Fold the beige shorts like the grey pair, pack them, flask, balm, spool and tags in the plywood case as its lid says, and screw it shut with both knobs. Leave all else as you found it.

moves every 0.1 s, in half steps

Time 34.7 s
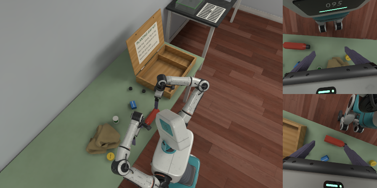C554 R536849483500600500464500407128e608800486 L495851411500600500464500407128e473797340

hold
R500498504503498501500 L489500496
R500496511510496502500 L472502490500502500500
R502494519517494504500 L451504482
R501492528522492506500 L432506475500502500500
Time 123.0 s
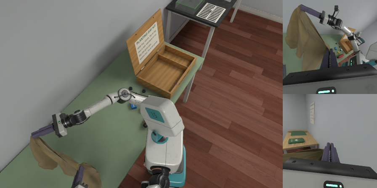C554 R353771374408512462462501592004e472778446 L426772332496546589571439535003e486789262

hold
hold
hold
hold
hold
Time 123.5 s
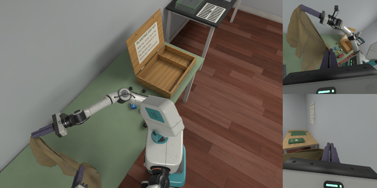C554 R353771374408512462462501592004e472778446 L426772332496546589571439535003e486789262

hold
hold
hold
hold
hold
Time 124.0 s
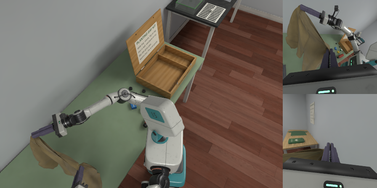C554 R353771374408512462462501592004e472778446 L426772332496546589571439535003e486789262

hold
hold
hold
hold
hold
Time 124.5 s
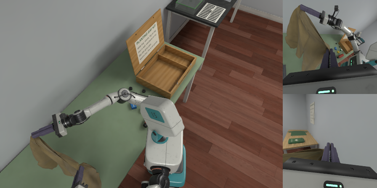C554 R353771374408512462462501592004e472778446 L426772332496546589571439535003e486789262

hold
hold
hold
hold
hold
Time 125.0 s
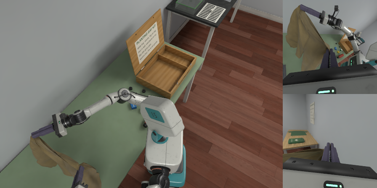C554 R353771374408512462462501592004e472778446 L426772332496546589571439535003e486789262

hold
hold
hold
hold
hold
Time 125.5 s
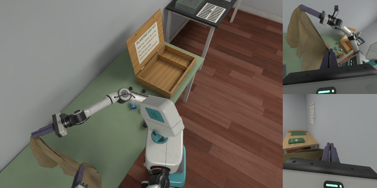C554 R353771374408512462462501592004e472778446 L426772332496546589571439535003e486789262

hold
hold
hold
hold
hold
hold
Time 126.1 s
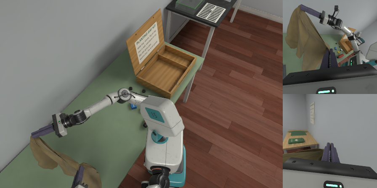C554 R353771374408512462462501592004e472778446 L426772332496546589571439535003e486789262

hold
hold
hold
hold
hold
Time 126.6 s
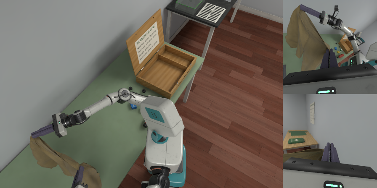C554 R353771374408512462462501592004e472778446 L426772332496546589571439535003e486789262

hold
hold
hold
R494512507502504499500 L500508496500502500500
R494526507503506497500 L498520494
R492540506501508493500e499500492 L496534495499502498500
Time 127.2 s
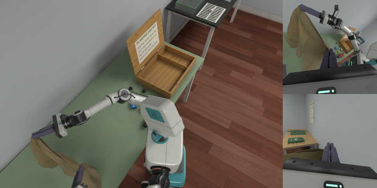C554 R353773374408514463463501593004e471779446 L425774332497546589571439535003e486790262

R493548503500508489500 L496544495497502497500
R497552503502510488500 L498548496497504497500
R499556507501510487500 L499550498497504497500
R504554515499510483500 L506552508494502496500
R513552525499512478500 L515552520491502495500
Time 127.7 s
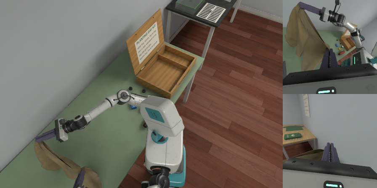C554 R353787375408525470470505595004e471780445 L425787332500550587570438535003e486795260

R524550542496512476500 L527548536489504496500
R535548557495512474500 L535548550489504496500
R538550562495512474500 L538552558489502494500e512502493
R539554560494512476500 L540554557488500492500
R539558561492512477500 L540556557489500490500
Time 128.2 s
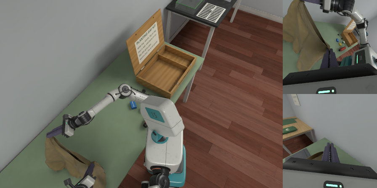C554 R361801389413544478483515597003e473779457 L434801345506559581567438540003e488796258

R541560565492512475500 L539558561489500490500
R541562565493512475500e515498550 L540560563487502490500
R542564562494514476500 L541560561487502490500
R541562561495512478500 L540560559488500492500
R541562561495510478500 L540560557489500496500
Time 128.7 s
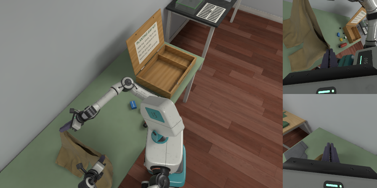C554 R371816404421559483497523597003e477780472 L444816360512567574562437547003e485796260

R539564560495510478500 L539560555488500497500
R538564558495512478500 L539562555488500497500
R538564558495512478500 L537562556488500497500
R538562558496510480500 L537562556488500497500e470480530
R538564558496510480500 L539562555488500497500
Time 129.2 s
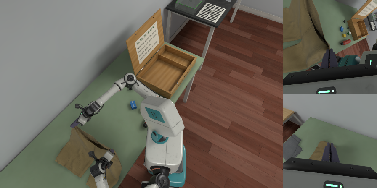C554 R383835422434574488513527595003e481785484 L455835378515575564560442555003e477793267

R538564558495510478500e517516534 L538562553488498498500
R538564558495510478500e519516533 L536562554488498498500
R538564558496510480500e519520533 L537562556488500497500
R538564558496510480500 L539564555489500496500
R537564560495510483500 L539562555492498497500
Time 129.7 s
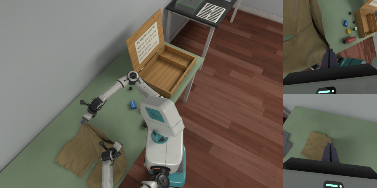C554 R394854439448585490527528592003e486790494 L466853393517582555558447562003e466788283

R539564560496510485500 L540564557492496497500
R539566560498510486500 L540566557492496497500
R537568560499510487500 L538566558494496496500
R539568560498508486500 L538566558494496496500
R539566560498508486500 L540566557494498496500
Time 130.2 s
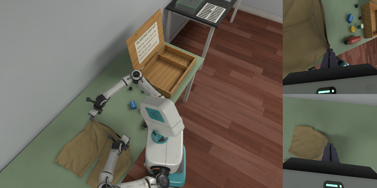C554 R404872455460591491539526588003e493798503 L477872410519585549554449567003e456786308

R539566561498510486500e522518521 L540564557494496496500
R539562560496510486500 L538560558494496496500
R536556559497508488500 L537556556494496496500
R535554557499506487500 L536552554495498498500
R535550552500506489500 L535548552495498498500e512512588
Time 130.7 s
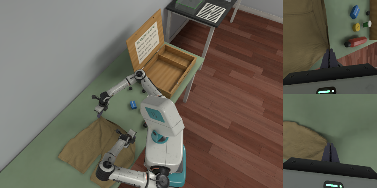C554 R415889472471595491549523584003e500805509 L488889426521587544550452572003e454789336

R533544551501504493500 L535544550
R531538552502502495500 L533538547497500499500
R529534546502500495500 L530532544e510532554
R526530541502500495500 L526530541e504544540
R520522533 L520522533500500500500e499548524
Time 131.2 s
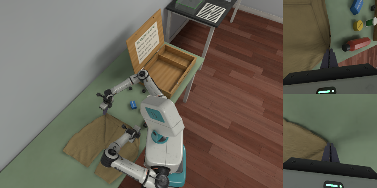C554 R423900485476597493551519584003e506809513 L497899438522588542549453573003e457797354

R517516523501500497500 L516514522e496544511
R509508511 L507508510e497528503
R502502504
L500500500499500498500
L500500500
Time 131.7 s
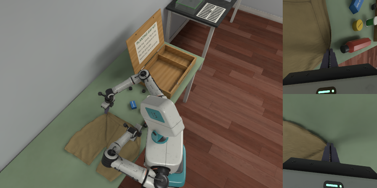C554 R425902488477597493552518584004e508810514 L499901441522588541549453573003e456804355

hold
hold
hold
L500500500500500500527
hold
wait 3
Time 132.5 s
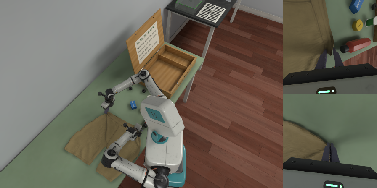C554 R425902488477597493552518584004e508810514 L499901442522588541549453573030e456804355

L500502500
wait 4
L501498502498500501500
L502490506
L501478508
L501470508
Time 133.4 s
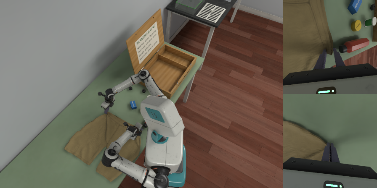C554 R425902488477597493552518584004e508810514 L499899442522589541549454574030e456803355

L502464504498500501500
L498460501496500502505
L490456491497498503500
L477450482496498506509
R500502500 L462444468494500507500
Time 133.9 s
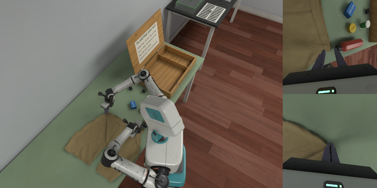C554 R425902488477597493551518584004e508810514 L497887441519590539550457575039e457795352

L451440458494500507505
L443442448494498507500
L436444443494498507504
L435452441494500507500
L438460442494500507500
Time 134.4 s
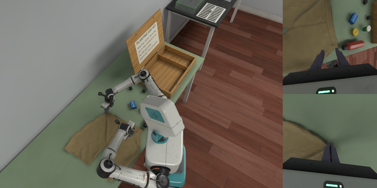C554 R425902488477597493552518584004e508810514 L481871426512593534552465578048e455786334

L442470446494500507500
L447478449492500506504
L450482450491500504500
L450484450491500504500
L451484447492498506500
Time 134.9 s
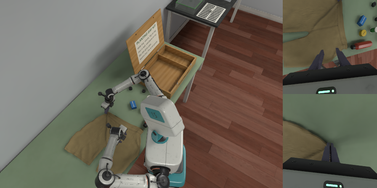C554 R425902488477597493552518584004e508810514 L466864412507596528554473580052e455783320

L451484447492498506500
L449486448492500506500e509488466
L449488448492500506504
L451488447491500504500
L450490445491500504505
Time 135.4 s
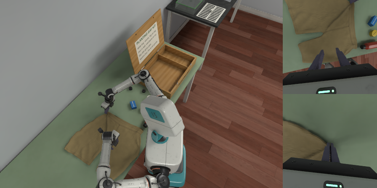C554 R425902488477597493551518584004e508810514 L452860397503598521554481582052e457781309

L450490445492500506500
L451492443492498506500
L451494443492498506500
L452494444492500506500
L455496445491500504500
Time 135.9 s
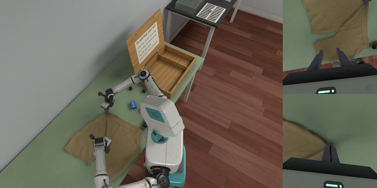C554 R425902488477597493552518584004e508810514 L439858381497599513554490583057e460782300

L459498450491500504503
L466500460
L477500471497500503500
L488500483
L496500495498500501500e503490503
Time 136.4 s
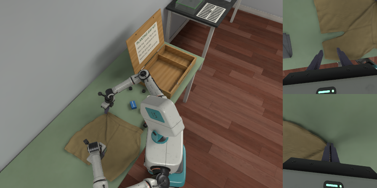C554 R425902488477597493552518584004e508810514 L431857371495599509555495584060e461783295

Le501490508
hold
L501498502
hold
hold
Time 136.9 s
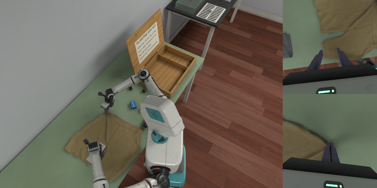C554 R425902488477597493552518584004e508810514 L431857371495600508555496584060e461782296

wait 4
L498502501
hold
hold
hold
R500498500
hold
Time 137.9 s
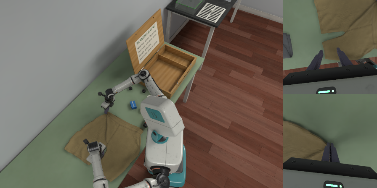C554 R425902488477597493551518584004e508810514 L431857371495600509555496584060e461782296

hold
hold
R500502500500500500527
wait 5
R500500500
hold
hold
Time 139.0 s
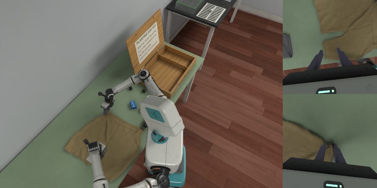C554 R425902488477597493552518584031e508810514 L431857371495600509555496584060e461782296

R500496500 L504502494500492500500
R501490502 L508504488500484500500
R501484502 L512504482497478499500
R501480502 L516508476497474499500
R503476501 L518510475499470498500
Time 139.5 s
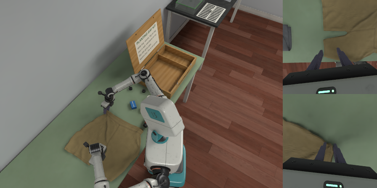C554 R425899488477597493551518584031e509809514 L433858368494600507543496590060e463781293

R504472498 L517510473499466498497
R504472498498502501500 L517512473497464499500
R502474499 L518514475497466499500
R502474499500498500500 L518514477497466499500
R504472498502492499503 L517516478499466498500
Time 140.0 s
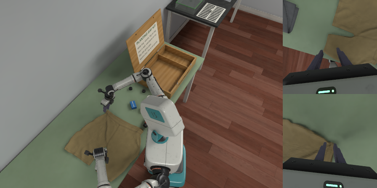C554 R426891488476597493551519584031e512807515 L438862360493600503508497600057e466780288

R507472497504484498503 L515518478499466498500e509494490
R507472495504476498504 L515518478497466499500
R507474495506472498500 L515518480497466499500
R508474494506470498500 L516518482499466498500
R511472491506470498500 L514520483499466498497
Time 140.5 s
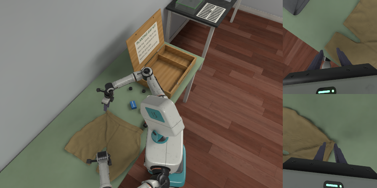C554 R428883487480598492531514594035e512805515 L442867355494600500475498597057e468779285

R513472490506470498504 L513520484497464499500
R515472489507470497500 L512520486497466499500
R516472487507472497500 L512522488499468498500
R515472485506472498500 L513522490501470497500
R517474484506470498505 L511524491501472497500e501502497
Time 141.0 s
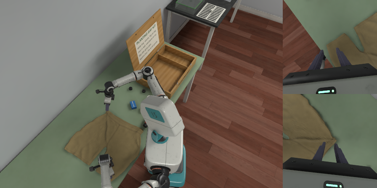C554 R432875484484598493504508600039e513803515 L446873351496600498445500584054e468780285

R519472483506470498500e504484498 L509526492501472497500e501502497
R521472482506472498500 L509526492502474499497
R522472480506472498500 L511528491502474499500
R524472479506472498504 L511532491501474497500e494520492
R524472479506470498500 L508532492501474497500e492526491
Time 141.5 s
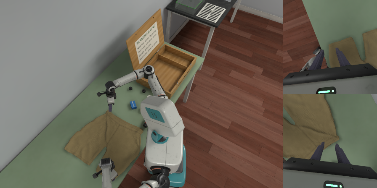C554 R438868479487599494478503598048e514799515 L449880349498600498427500568051e467783283

R525474476506470498500 L507532495502474499500e493528490
R523474477506474498500 L507532497502474499500e494526492
R522476480506476498503 L507530497502476499500e494528492
R519480483504480498500 L505524496502482499500
R514486487502486499500 L503518497502488499500
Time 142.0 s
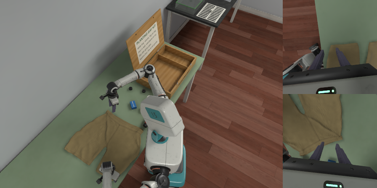C554 R444861473490599497453498588051e515797515 L451889347500600500412500548051e466790281

L502510499499494498500
hold
hold
R500500500
hold
hold
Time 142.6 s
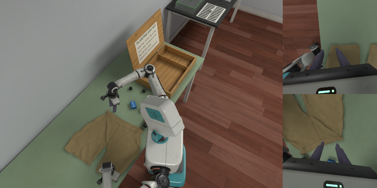C554 R445860472490599497450498587051e515797515 L451891347501600500411501545051e465791281

R500500500 L500506500
L499514503501500502500
R500500500502498499500 L497524503e493524499
L497532503e490538498
R500500500500500500500 L496534502
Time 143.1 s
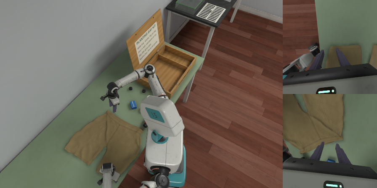C554 R445860472491600498450497586051e515797515 L450897348500600500411500545051e464796281

L497532503
R500500500 L497526503
L498518501
L500508500
hold
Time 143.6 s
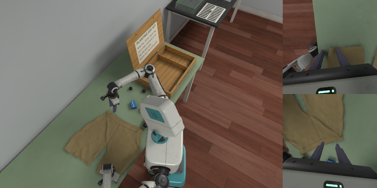C554 R445860472490599497450498586051e515797515 L450902348500600500411500545051e462799283

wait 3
L500502500
hold
L500502500
hold
L500502500
L500504500
